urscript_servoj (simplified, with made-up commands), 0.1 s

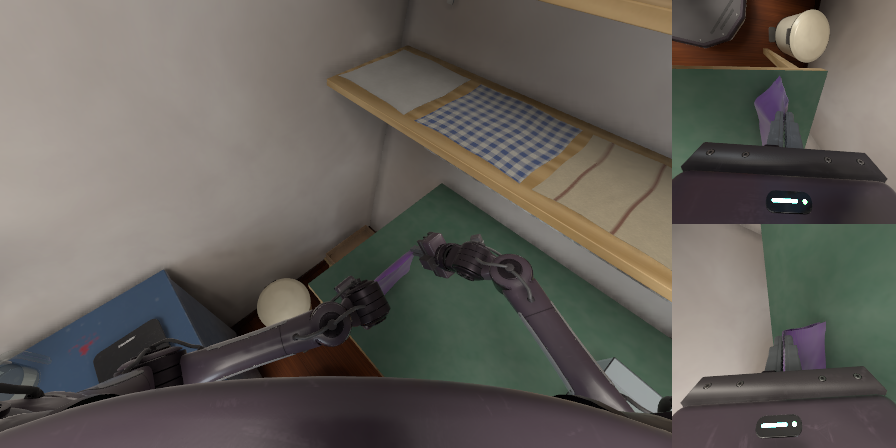R joints -5 34 -9 96 -39 -30 -65, 516 -233 141, 57 31 -76, -58 -51 -64, 3. L joints 17 14 -72 100 9 -91 12, 364 -41 145, 34 8 -94, 72 61 32, 2. Torso joints 901. Base. Head 0 54. Camera 126 -3 822, 58 0 -81, 0 -100 0
right: servoj([-0.0843, 0.5936, -0.1597, 1.6838, -0.6802, -0.5213, -1.1402])
right: rq_move(249)
left: servoj([0.2991, 0.2458, -1.2534, 1.7522, 0.1518, -1.5822, 0.2033])
left: rq_move(250)
set_torso([0.901])
set_base([0.000, 0.000, 0.0000])
set_head([0.0016, 0.9504])

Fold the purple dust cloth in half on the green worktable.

right: servoj([-0.2666, 0.5779, -0.1036, 1.7382, -0.4817, -0.2640, -1.2778])
right: rq_move(244)
left: servoj([0.4622, 0.2930, -1.4986, 1.8002, 0.2009, -1.6508, 0.3668])
left: rq_move(246)
set_base([0.000, 0.000, -0.0001])
set_head([0.0043, 0.9506])
